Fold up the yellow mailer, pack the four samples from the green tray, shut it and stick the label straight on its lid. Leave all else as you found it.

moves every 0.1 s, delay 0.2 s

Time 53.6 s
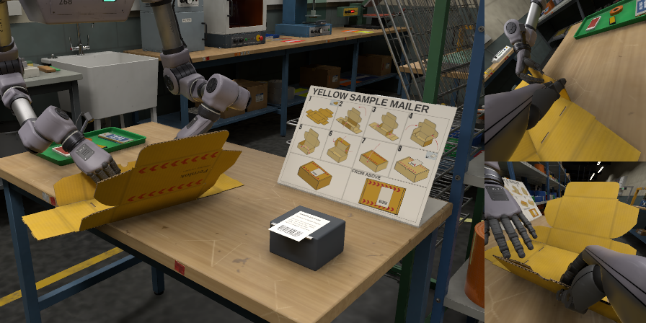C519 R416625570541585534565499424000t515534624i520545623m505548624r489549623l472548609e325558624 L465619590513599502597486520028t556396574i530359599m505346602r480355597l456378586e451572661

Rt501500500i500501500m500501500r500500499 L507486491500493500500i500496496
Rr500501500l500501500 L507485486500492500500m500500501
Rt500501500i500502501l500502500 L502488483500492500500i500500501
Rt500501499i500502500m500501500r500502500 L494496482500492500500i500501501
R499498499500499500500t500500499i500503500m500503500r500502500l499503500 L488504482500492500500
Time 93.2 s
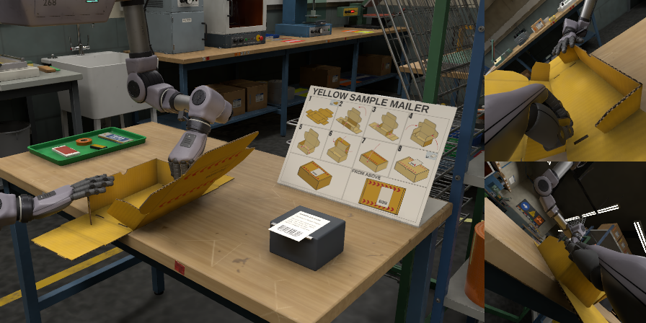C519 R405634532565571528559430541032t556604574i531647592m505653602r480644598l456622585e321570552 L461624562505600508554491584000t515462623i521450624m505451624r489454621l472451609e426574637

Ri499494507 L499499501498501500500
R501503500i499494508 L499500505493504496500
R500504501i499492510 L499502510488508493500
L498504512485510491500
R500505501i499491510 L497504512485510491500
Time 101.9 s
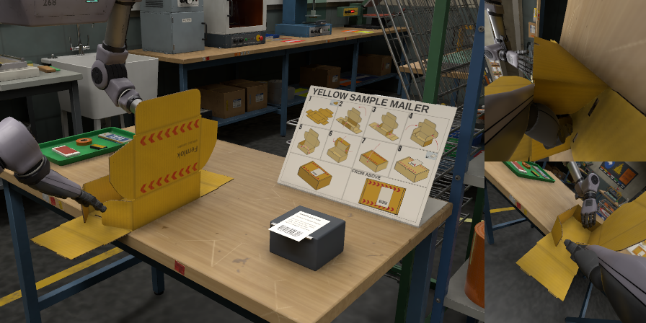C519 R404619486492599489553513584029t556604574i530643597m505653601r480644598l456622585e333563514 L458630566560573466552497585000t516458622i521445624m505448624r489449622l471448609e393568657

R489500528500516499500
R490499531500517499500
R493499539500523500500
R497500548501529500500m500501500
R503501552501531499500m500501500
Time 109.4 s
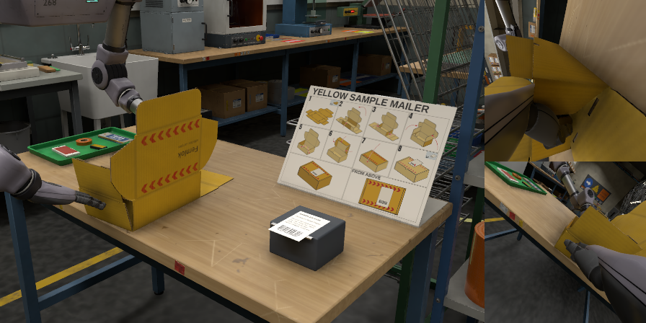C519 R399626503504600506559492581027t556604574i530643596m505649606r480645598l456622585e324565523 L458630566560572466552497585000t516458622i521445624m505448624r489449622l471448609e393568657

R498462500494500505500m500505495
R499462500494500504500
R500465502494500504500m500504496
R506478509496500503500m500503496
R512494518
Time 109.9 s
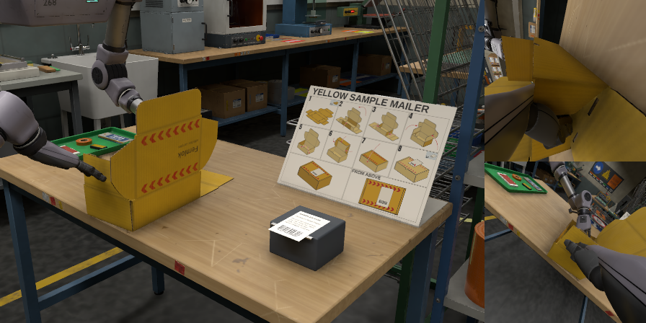C519 R399606503496600494559507581030t556604574i530643596m505654601r480645598l456622585e320563520 L458630566560572466552497585000t516458622i521445624m505448624r489449622l471448609e394568657

R516505522m500499500
R515509522m500499501
R512512519m500503496
R509514515m500505493
R505510509
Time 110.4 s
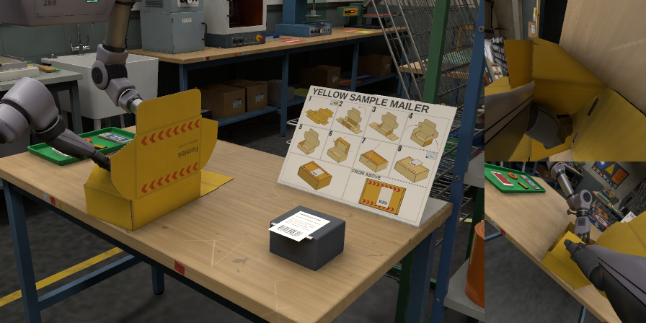C519 R406605512494599492558510581028t556604574i530643596m505651605r480645598l456622585e327567526 L458630566560572466552497585000t516458622i521445624m505448624r489449622l471448609e393568657

Rm500504493
hold
Rm500500498
Ri500500501m500502497
Rt510493504i499495506m500498502
Rt522468520i498485516m500492508r501494506l500498502
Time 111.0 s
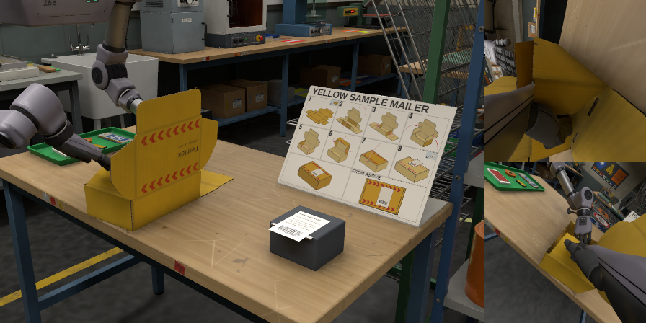C519 R408608515494600492559510580029t556604574i530643596m505653603r480645598l456622585e330569531 L458630566560572466552497585000t516458622i521445624m505448624r489449622l471448609e393568657

Rt515438538i497476520m500472518r502485514l501495506
Rt482415546i496469521m500460519r503472520l503489512
Rt441413532r503476515l503486513
Rt447444515i499487506m500480505r502477510l503485512
Rt464468500m500489501r501487505
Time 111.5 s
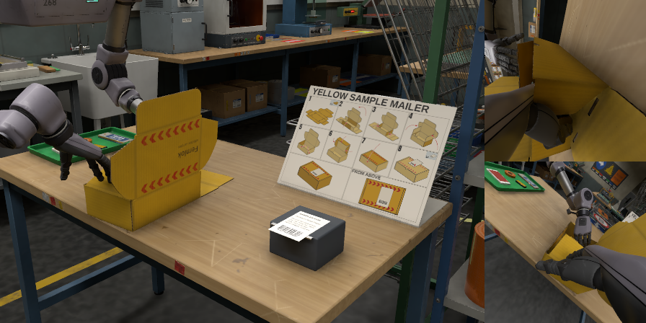C519 R408607515495600492558509581068t565535618i527614621m505621623r482624615l457615593e329569531 L458630566560572466552497585000t516458622i521445624m505448624r489449622l471448609e393568657

R500501501t487487497m500494500r501491503
Rt494493498r500497501
R501498502t497497499m500501500
R505485509
R510473516t499502500i500498500m500499500r500498500l500498501
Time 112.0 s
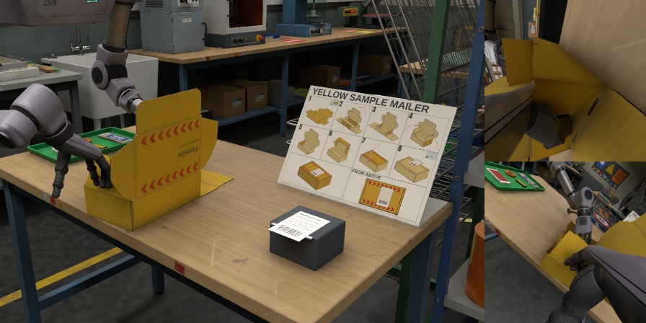C519 R408608515494599492558510581096t516488623i526605625m505605625r484606622l460603603e330569531 L458630566560572466552497585000t516458622i521445624m505448624r489449622l471448609e393568657

R513482519t500504501i500497501
R512501518t500512503i499493502m500495500r500495500l501496502
R510511516t500519504i499489502m500493500
R509513514t500502500i500500499m500499500r500499500l500501500
R507514512t500497499i500501499m500498500r500497500l500500501
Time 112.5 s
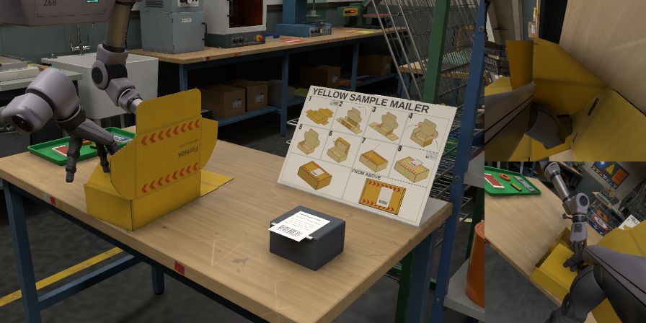C519 R413602523494599492558510580090t515495625i525599626m505602625r484602622l461600604e336572536 L458630566560572466552497585000t516458622i521445624m505448624r489449622l471448609e393568657

R506514510t500496499m500499500r501494500l501497501
R505515508t500513501i500495501m500495500l501494503
R504514506t500520501i499491501m500495500r501494500l501494503
R502514505t501528499i499486501m500493500
R502514504t501522497i499487500m500493500r500496500l501495502
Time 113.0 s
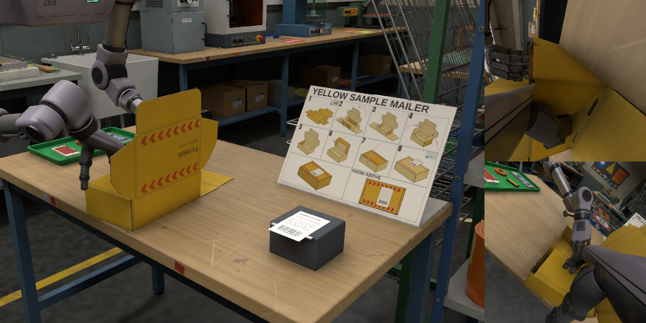C519 R417609528494600492558510581075t515504626i525595626m505594625r485596622l462596606e340573545 L458630566560572466552497585000t516458622i521445624m505448624r489449622l471448609e393568657

R501514503t501518496i499486499m500492500r500496500l501496501
R500512502t501512496i499487499m500492500
R500511501t500502499i499491499m500496500r500498500
R501511502t499492500i500496499m500497500r501494500l501495501
R503507506t499482501i500504499m500502500l501496501
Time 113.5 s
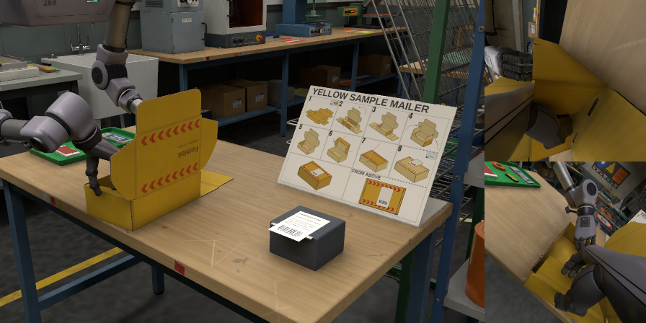C519 R418615529494599492558510581038t516529623i524581626m505583625r485590622l463589609e341574548 L458630566560572466552497585000t516458622i521445624m505448624r489449622l471448609e393568657

R505503509t499488501i500500499m500496500r501490500l502492501
R503505506500500500500t500490500i500503500m500499500r500496500l501497500
R500510502501499499500t500498500i500499500m500498500r500497500l501497500
R498514499502499499500
R497514499502498499500t500502500i500498500r500498500
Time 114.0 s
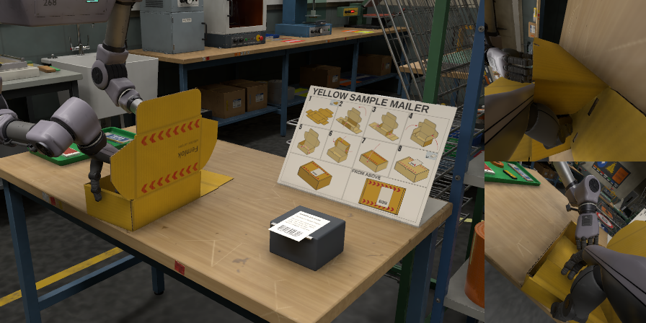C519 R420619532494600492558510581052t515513624i524580625m505580625r486581622l465582610e343574551 L458630566560572466552497585000t516458622i521445624m505448624r489449622l471448609e393568657

R498513499502498499500t500503500r500495500l501496500
R498512499502499499500t500508500i500496500m500498500r501495500l501494500
R498512498502499498500
R497511498501498498500t500506499i500496500m500497500r500497500l501496500
R497510498501498499500t500505499i500496500m500497500r500496500l501497500
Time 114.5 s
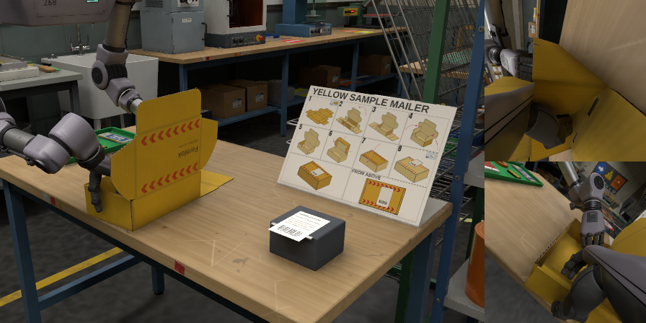C519 R419625531497600496556505582047t515518624i523579625m505580625r487576622l466577610e342574549 L458630566560572466552497585000t516458622i521445624m505448624r489449622l471448609e393568657

R498509499502498499500t500504499i500495500m500497500l501497500
R498505499502499499500t500504500m500497500r500497500l501497500
R498502499502499499500t500505500i500495500m500497500r500497500
R498501498t500506499i500495499m500497499r500497500l500498500
R498500497t501508499i500493499m500496500r500497500l501497500
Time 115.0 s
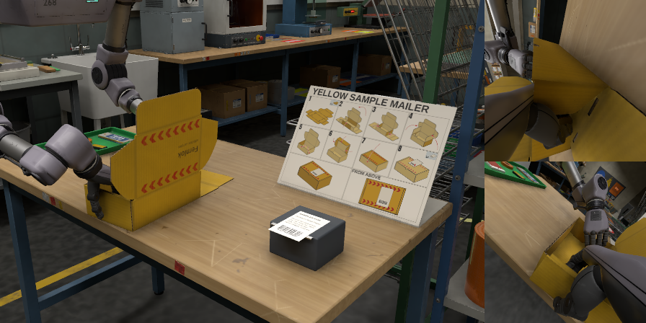C519 R418629530499600500554501584037t515523624i523575625m505576625r487572622l467572610e341574547 L458630566560572465552497585000t516458622i521445624m505448624r489449622l471448609e393568657

R498499497t501508499i499493499m500496500r500497500
R497499497t500508499i499493499
R497499497t500508498i499492499m500496499r500497500l501497500
R498499497t500509498i499491498m500496499r500496500l501497500
R498499497t501509498i499490498m500495499l501497500
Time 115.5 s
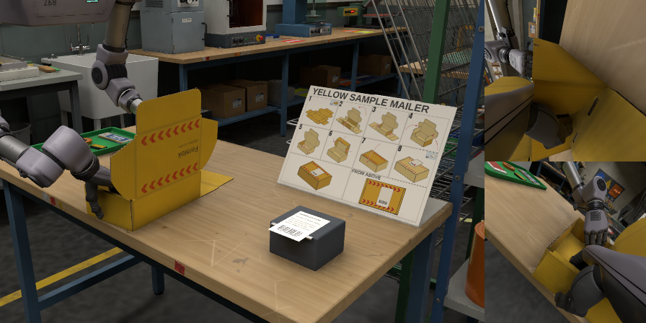C519 R417629529500600500553500584025t515531623i523570625m505571625r487568622l467569610e340573545 L458630566560572465552497585000t516458622i521445624m505448624r489449622l471448609e393568657

R497498497i499489497m500495499r500496499
R497498496t501510497i499487497m500494499r500495498l500498500
R497498496t501510497i499487497m500494499l500498500
R497499496t501510497i499487497m500494499l500498500
Rt501510497i499486497m500494499l500498500
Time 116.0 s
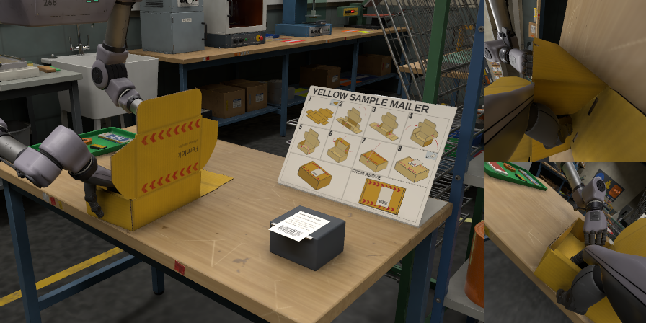C519 R416629527500600501553500585015t515537622i522567625m505567625r488565621l468565610e339573544 L458630566560572465552498585000t516458622i521445624m505448624r489449622l471448609e393568657

Rt501511496i499486496m500493498l501498500
Rt501512496i499486496m500493498r500498500l501497500
R499500499t501513495i499486495m500493498r500499500
R500501500t502513495i499486495l501497500
R500503500t502514494m500495498r500499500
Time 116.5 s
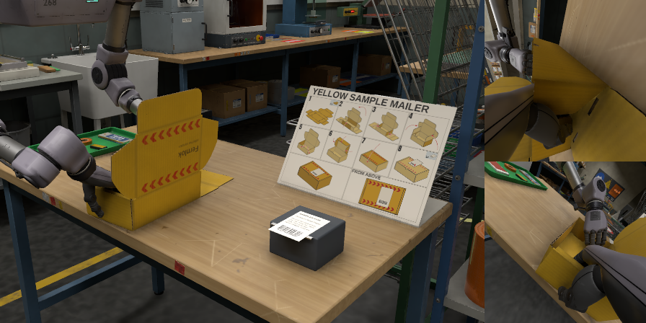C519 R416629527500600500553500584005t515541621i522561624m505561624r488562621l469561610e339573543 L458630566560572465552498585000t516458622i521445624m505448624r489449622l471448609e393568657

R499503500t502516493i499486495
R499504500t502517493m500495498
R499505500t502518493i499485495r500498500l500499500
Rt502519492i499484494m500494498
Rt502520491m500493498
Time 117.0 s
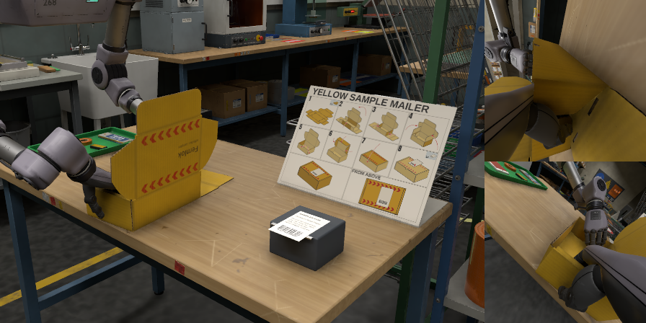C519 R416629527500600501553500584004t515541621i522560624m505560623r488561621l469559610e339573544 L458630566560572465552497585000t516458622i521445624m505448624r489449622l471448609e393568657

Rt502521491i499483494r500498500l500499500
hold
R500500500500500500500
Ri499483493m500493497r500497499l500499499
Rt503522490i499481493m500491497l500498499
Rl500496499
R500500500l499498500
hold
Rt503523489l499498500
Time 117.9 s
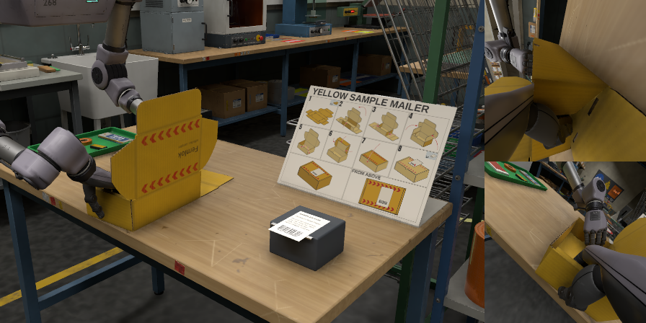C519 R416629527500600501553499585004t515541622i522559625m505559625r488559621l470557609e339573543 L458630566560572465552497585000t516458622i521445624m505448624r489449622l471448609e393568657

hold
Rt503522490i499483493l499498499
Rt501511496i499492497m500496498r500499500l500499500
Rt500499500i500500501m500500501r500501500l500501500
Ri500501500m500501500
Rr500501500l500501500
R499501500t500499500i500500499m500501499r500501500l500501500
Ri500501500m500502500r500502500l500502500
Rt500493500i500505500m500506500r500505500l499506500
Rt500489501i501509499m500510500r499509500l498508500
Rt500489501i501508499m500507500r499507501
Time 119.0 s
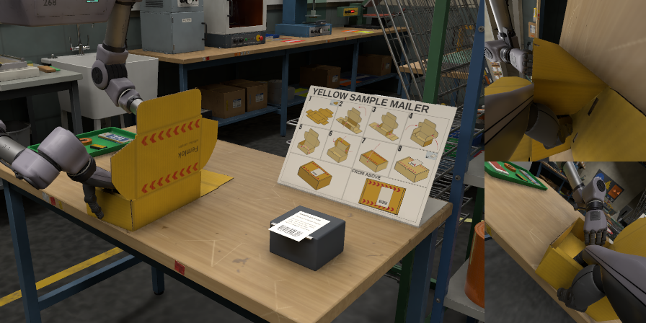C519 R416629527500600501553499585009t515538623i522562626m505562625r488561621l469559610e339573543 L458630566560572465552497585000t516458622i521445624m505448624r489449622l471448609e393568657

Ri500504500m500503500l499506500
Rt500496501i500500501l499504500
hold
Ri500499500
hold
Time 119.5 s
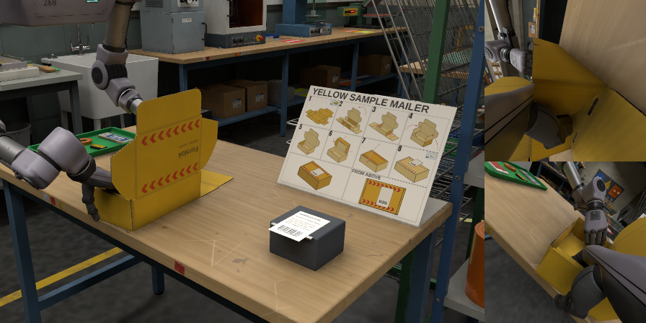C519 R416629527500600501553499585029t515526624i523570626m505569625r487569622l467569610e339573543 L458630566560572465552497585000t516458622i521445624m505448624r489449622l471448609e393568657

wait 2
R500492501499501501500
R501478503497502502500
R501468503497502502500
R500463502497503502500
R496465497497503502500
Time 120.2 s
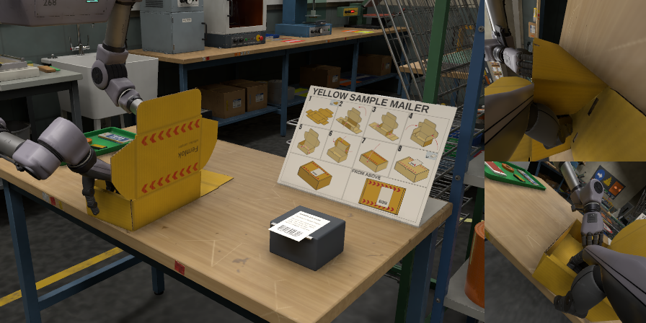C519 R416623527499600498555503584029t515525624i522569625m505569625r487569622l467570610e339573544 L458630566560572465552497585000t516458622i521445624m505448624r489449622l471448609e393568657

R491472490497503503500
R491486489498502502500
R495500494
R498509499
R500512500
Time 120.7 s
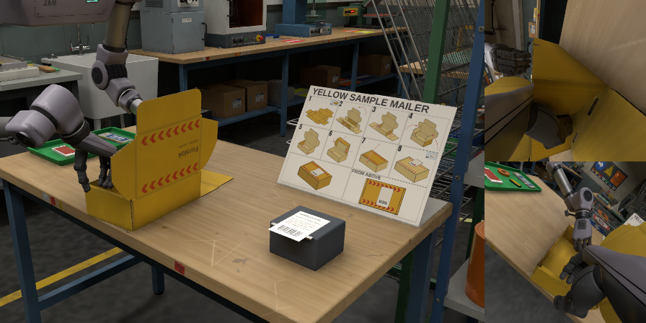C519 R414609524495600493559508581029t515525624i522569625m505569625r487569622l467570610e336572541 L458630566560572465552497585000t516458622i521445624m505448624r489449622l471448609e393568657

R499514500
R499518499
R498518498i500504502m500502502
Ri500506503
R497517497497501502500m500505503
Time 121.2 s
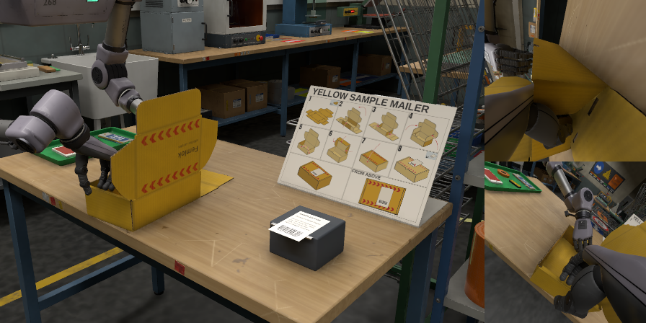C519 R414612525496600496558506581025t515525624i522565623m505566623r487569622l467570610e336572541 L458630566560572465552497585000t516458622i521445624m505448624r489449622l471448609e393568657

Ri501508504m500506504
Ri501510504
Rm500507504
Ri501512504m500508504
R497508497t500497500i501516504m500512504r500503500l499503500
R497494497i502518504m500513504
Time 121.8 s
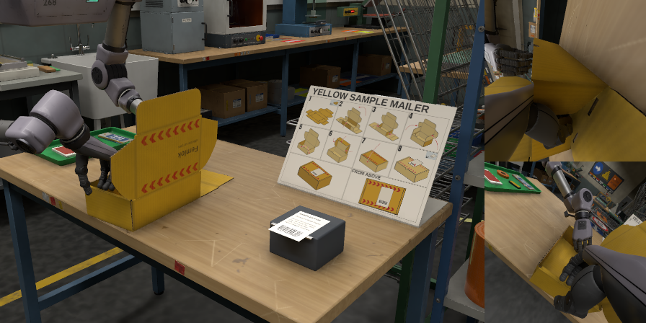C519 R414611525496600496558505581025t515525624i522564624m505566624r487569622l467570610e336572541 L458630566560572465552498585000t516458622i521445624m505448624r489449622l471448609e393568657

R502492503500498500500t500497500i501517502m500512503
R510498511505494496500t500501500i500499500m500501500r500499500l500500499
R511515511505493496500t500504500i500498498m500491498r500496500l501496500
R506532507503496498500i500502498l501496500
R500541502i500502498m500492498
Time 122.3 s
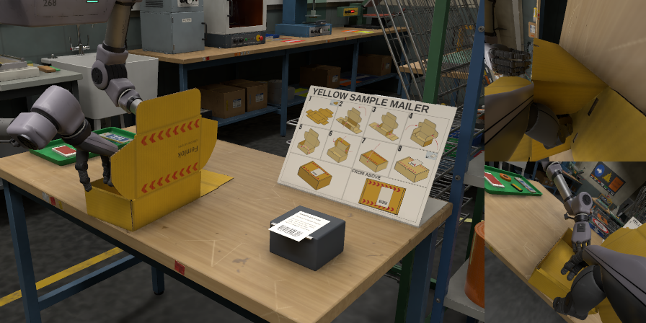C519 R416609526498600498555503583043t515522624i524581627m505579628r487572622l467572609e338573541 L458630566560572465552497585000t516458622i521445624m505448624r489449622l471448609e393568657

R499545501i500498499
R499532501i499492500
R499515500i499490500
Rt500501500i500499500
Rt501508499i500499500m500497500r500498500l500498500
